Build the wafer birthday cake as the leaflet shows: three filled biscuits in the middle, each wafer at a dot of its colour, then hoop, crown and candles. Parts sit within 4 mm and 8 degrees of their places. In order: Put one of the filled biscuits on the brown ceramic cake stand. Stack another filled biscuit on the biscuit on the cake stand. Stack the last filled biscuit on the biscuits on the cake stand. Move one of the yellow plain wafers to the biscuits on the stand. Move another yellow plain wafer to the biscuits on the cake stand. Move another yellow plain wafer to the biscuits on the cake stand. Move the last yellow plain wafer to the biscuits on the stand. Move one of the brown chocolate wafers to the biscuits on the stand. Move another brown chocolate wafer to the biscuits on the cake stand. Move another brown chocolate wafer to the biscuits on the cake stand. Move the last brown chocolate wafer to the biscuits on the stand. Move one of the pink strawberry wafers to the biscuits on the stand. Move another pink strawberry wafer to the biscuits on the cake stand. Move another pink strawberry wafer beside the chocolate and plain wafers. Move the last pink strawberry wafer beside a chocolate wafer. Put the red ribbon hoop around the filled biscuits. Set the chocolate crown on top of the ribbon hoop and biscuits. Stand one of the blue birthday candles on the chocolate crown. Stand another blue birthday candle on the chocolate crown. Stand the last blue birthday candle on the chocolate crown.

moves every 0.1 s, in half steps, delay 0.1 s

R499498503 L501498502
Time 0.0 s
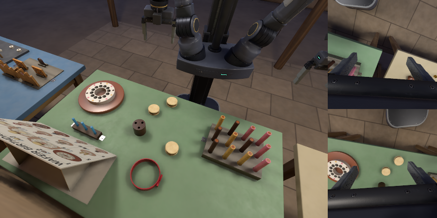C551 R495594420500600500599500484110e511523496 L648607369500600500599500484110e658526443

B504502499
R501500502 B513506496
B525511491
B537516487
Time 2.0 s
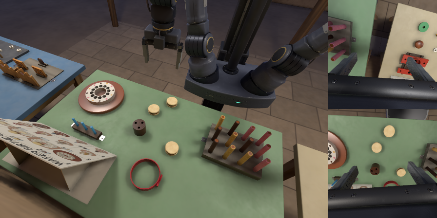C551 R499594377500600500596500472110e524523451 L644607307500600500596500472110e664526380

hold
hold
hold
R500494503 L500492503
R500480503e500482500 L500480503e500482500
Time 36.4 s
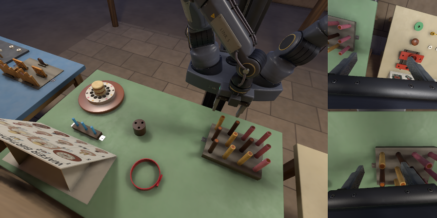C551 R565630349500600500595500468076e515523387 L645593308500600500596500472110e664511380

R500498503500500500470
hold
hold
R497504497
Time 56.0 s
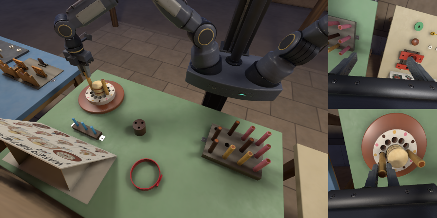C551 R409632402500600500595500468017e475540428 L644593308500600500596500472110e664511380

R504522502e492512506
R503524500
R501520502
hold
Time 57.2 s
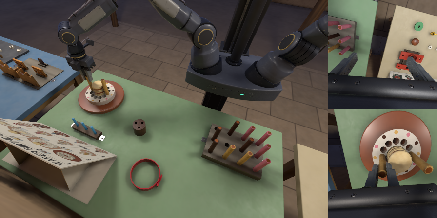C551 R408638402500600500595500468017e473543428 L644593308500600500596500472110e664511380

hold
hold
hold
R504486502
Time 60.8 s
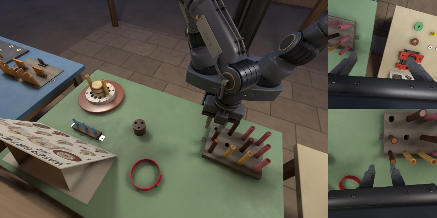C551 R548622323500600501595501468032e513526385 L645593308500600500596500472110e664511380

R587520452
R563544466
R536572481e522544451
R514580491e508542460
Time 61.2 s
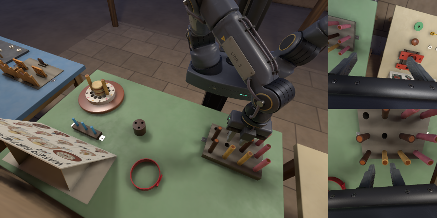C551 R565629314500600501595501468032e524533372 L645593308500600500596500472110e664511380

R504570499e504534471
R500542503
R498516504
R497502503
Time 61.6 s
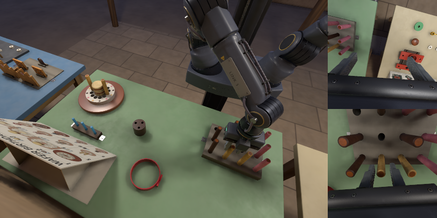C551 R566642314500600501595500468032e526540366 L645593308500600500596500472110e664511380

hold
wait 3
R497498503
hold
hold
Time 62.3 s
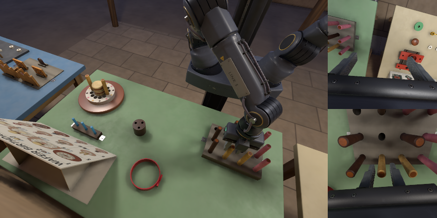C551 R566642314500600500595500468032e526540366 L645593308500600500596500472110e664511380

hold
R500500503500500500483
hold
hold
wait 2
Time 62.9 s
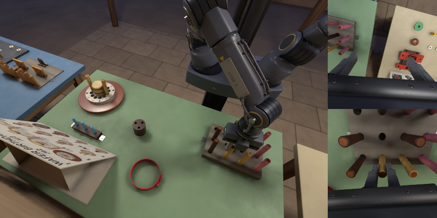C551 R565642314500600500595500468017e526540365 L645593308500600500596500472110e664511380

hold
R498488501
R498472501
R500446503
R500420503
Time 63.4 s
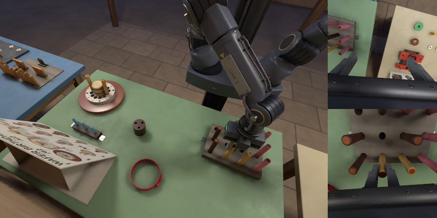C551 R565638314500600500595500468017e525539366 L645593308500600500596500472110e664511380

R500400503
R498392504
R486402511
R469420523
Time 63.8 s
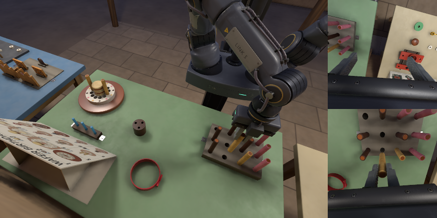C551 R565617314500600500595500468017e525530374 L645593308500600500596500472110e664511380

R447446539500500500500e462472552
R427472553e450472562
R412488563e448474569
R408494565
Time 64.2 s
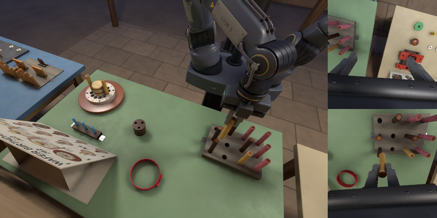C551 R552608322500600500595500468017e517524385 L645593308500600500596500472110e664511380

R413496564
R412496563
R408498565
R412498563
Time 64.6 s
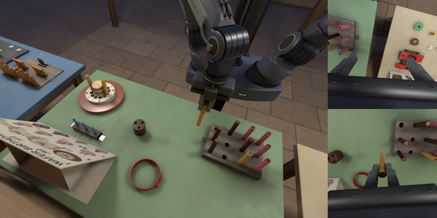C551 R533607336500600500595500468017e509518402 L645593308500600500596500472110e664511380

R413496564
R408496565
R412496563
R410496564
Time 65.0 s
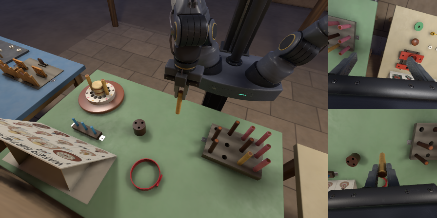C551 R514607349500600500595500468017e506514418 L645593308500600500596500472110e664511380

R413496564
R411496565
R410496564
R410496564
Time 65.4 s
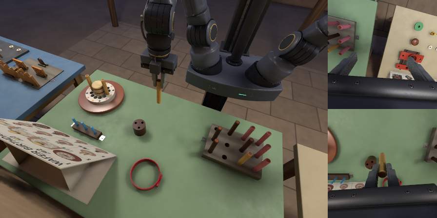C551 R494606362501600500595499468017e509512429 L644593308500600500596500472110e664511380

R412496563
R411496565
R411496565
R412496563
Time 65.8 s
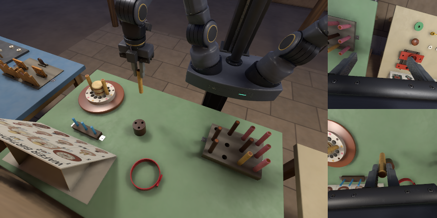C551 R475605375501600500595499468017e511511435 L644593308500600500596500472110e664511380

R412496563
R412496563
R413496564
R411496565
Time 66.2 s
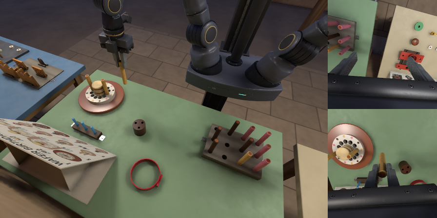C551 R456605388501600500595499468017e509512435 L644593308500600500596500472110e664511380

R411498565
R410496564
R414500563
R416506562e453528497
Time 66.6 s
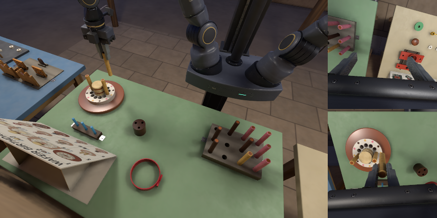C551 R436604401501600500595499468017e503515432 L644593308500600500596500472110e664511380

R430526550
R450554534
R476578515
R491594505
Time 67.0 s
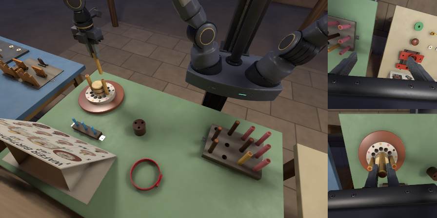C551 R423613410501600500595499468017e492522431 L644593308500600500596500472110e664511380

R500588500
R502566499
R502538499
R503516500
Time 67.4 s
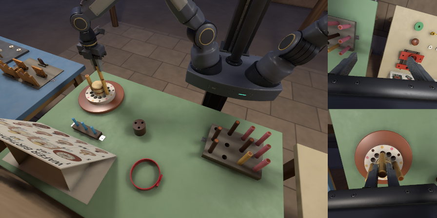C551 R422629409501600500595500468017e485528429 L644593308500600500596500472110e664511380

hold
hold
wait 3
R503496500
hold
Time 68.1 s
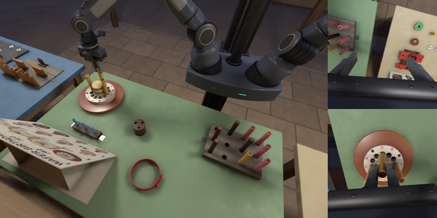C551 R422631409500600500595500468017e485528428 L644593308500600500596500472110e664511380

R504498502
hold
hold
R503504500
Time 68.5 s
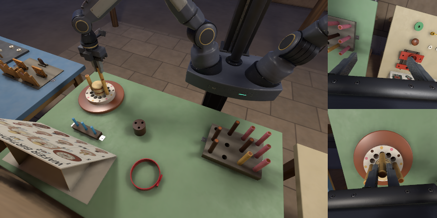C551 R422631409500600500595500468017e485528429 L644593308500600500596500472110e664511380

R503508500
R501512502
R501512502
R503516503
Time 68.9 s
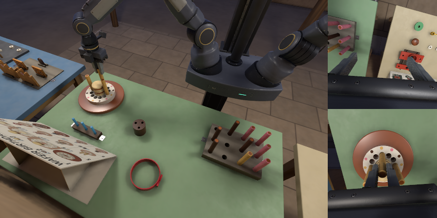C551 R422633409500600500595500468017e484529428 L644593308500600500596500472110e664511380

R503520503
R501522502
R503520500
R503512500
